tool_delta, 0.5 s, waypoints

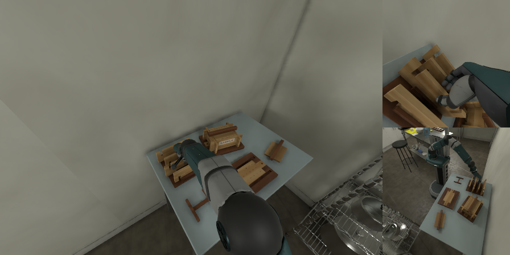R -49 647 487, 15 98 10, -53 -1 85, 27, tips 15 26 124, 21 68 125, 4 68 125. Base. Head 65 41. Camera 1609, 0 66 75, 100 0 0

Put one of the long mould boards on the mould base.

R503500514500500500501t499500499i500500500m500500500
